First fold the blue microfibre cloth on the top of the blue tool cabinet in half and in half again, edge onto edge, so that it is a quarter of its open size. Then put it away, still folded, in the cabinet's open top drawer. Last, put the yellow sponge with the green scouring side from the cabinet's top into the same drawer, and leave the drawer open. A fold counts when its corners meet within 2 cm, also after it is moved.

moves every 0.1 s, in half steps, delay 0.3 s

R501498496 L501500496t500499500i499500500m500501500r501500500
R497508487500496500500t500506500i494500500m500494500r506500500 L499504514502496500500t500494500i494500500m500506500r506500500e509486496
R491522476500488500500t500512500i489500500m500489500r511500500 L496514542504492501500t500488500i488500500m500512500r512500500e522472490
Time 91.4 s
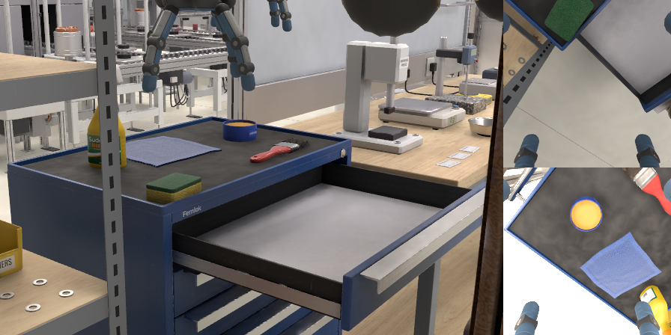C515 R498524676500600500440500420195t500390679i609500679m500609679r391500679e602468672 L476538538500600500560500580195t500610679i610500679m500390679r390500679e571485577

R486532469500484500500t500511500i489500500m500489500r511500500 L494520558505490503500t500489500i488500500m500512500r512500500e522494492
R484534468500482500500t500509500i489500500m500489500r511500500 L494522562505488503500t500491500i489500500m500511500r511500500
R484532468500482500500t500506500i489500500m500489500r511500500 L494522562505486503500t500494500i489500500m500511500r511500500
R484534468500482500500t500505500i489500500m500489500r511500500 L494522562507488504500t500495500i489500500m500511500r511500500
R484534466502482500500t500505500i489500500m500489500r511500500 L494520560507488504500t500495500i489500500m500511500r511500500
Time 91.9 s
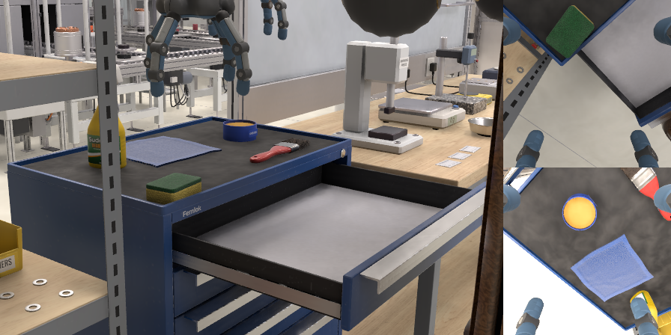C515 R496530672500600500448500415176t500402679i598500679m500598679r402500679e600470672 L475542548499600502555499584175t500598679i597500679m500403679r403500679e575482575

R486532467502482500500t500507500i489500500m500489500r511500500e482518500 L494520560507486504500t500493500i489500500m500511500r511500500
R486534467500480500500t500508500i489500500m500489500r511500500e482520500 L492524560509486504500t500492500i489500500m500511500r511500500
R484534468500480502500t500508500i489500500m500489500r511500500e477526502 L490524559509486504500t500491500i488500500m500512500r512500500
R482536466500478502500t500508500i489500500m500489500r511500500e475528501 L490524559509484504500t500491500i488500500m500512500r512500500
R482538466500476500500t500509500i489500500m500489500r511500500e476526499 L490526559509484504500t500491500i488500500m500512500r512500500
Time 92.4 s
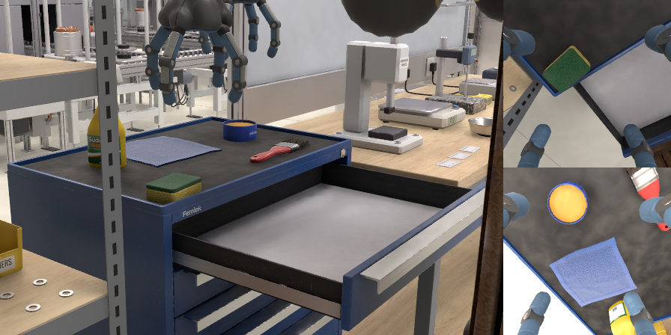C515 R492540664500600501464501407150t500412679i581500679m500581679r419500679e595476673 L473548567496600507543496590149t500588679i581500679m500419679r419500679e578488575

R482542468500476500500t500509500i488500500m500488500r512500500e476528499 L488528557509482504500t500491500i488500500m500512500r512500500
R482542466500474500500t500509500i488500500m500488500r512500500e474532499 L485528554511480504500t500491500i488500500m500512500r512500500
R484536468500478500500t500509500i488500500m500488500r512500500e476524497 L485524544511484504500t500490500i488500500m500512500r512500500
R486528477500488500500t500511500i487500500m500487500r513500500 L488520530509494504500t500488500i488500500m500512500r512500500
R489520482500494502500t500512500i487500500m500487500r513500500 L489514522507498506500t500488500i487500500m500513500r513500500
